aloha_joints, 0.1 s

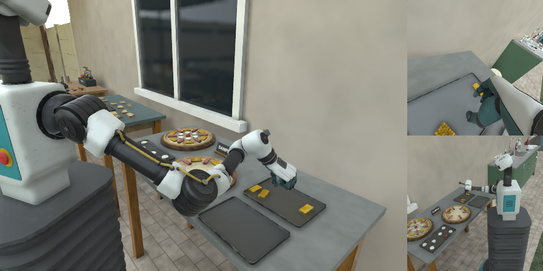R joints 10 54 83 17 -79 92, 428 -663 81, 25 0 -97, -1 -100 0, 21, tips 15 21 125, 15 72 126, 6 43 74, -10 40 66, -21 39 59. Torso joints 396. Base. Camera -414 -672 585, 87 34 -36, 37 -93 0
[0.173, 0.951, 1.452, 0.302, -1.387, 1.604, 0.22, 0.015, 0.021, 0.125, 0.015, 0.072, 0.126, 0.006, 0.043, 0.074, -0.010, 0.040, 0.066, -0.021, 0.039, 0.059, 0.396, 0.000, 0.000, 0.000]

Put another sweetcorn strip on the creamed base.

[0.259, 0.900, 1.318, 0.201, -1.394, 1.692, 0.23, 0.015, 0.022, 0.125, 0.015, 0.073, 0.126, 0.006, 0.044, 0.074, -0.010, 0.040, 0.066, -0.022, 0.039, 0.058, 0.396, 0.000, 0.000, 0.000]
